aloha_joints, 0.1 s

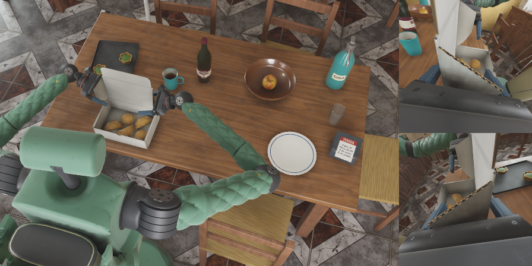R joints 48 39 -68 107 -73 41 -57, 675 57 168, -5 92 -39, 100 7 3, 92. L joints 21 48 -27 104 -66 72 -73, 677 229 168, -8 -92 -40, -100 9 -2, 92. Torso joints 742. Base. Camera -309 -484 1809, 48 13 -87, 27 -96 0
[0.374, 0.840, -0.474, 1.823, -1.151, 1.255, -1.269, 0.84, 0.845, 0.682, -1.187, 1.872, -1.274, 0.708, -0.991, 0.83, 0.742, 0.000, 0.000, 0.000]

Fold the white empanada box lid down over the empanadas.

[0.347, 0.837, -0.473, 1.874, -1.214, 1.137, -1.183, 0.84, 0.869, 0.674, -1.242, 1.906, -1.438, 0.576, -0.791, 0.83, 0.742, 0.000, 0.000, 0.000]
